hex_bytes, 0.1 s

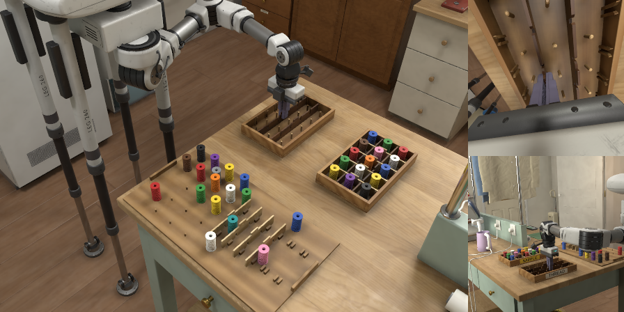R 168 937 1198, 0 100 0, 73 0 -69, 3. Base. Camera 1874, 1 69 73, 100 -1 0

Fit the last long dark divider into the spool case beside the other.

8008007FB800800800DAD800800800
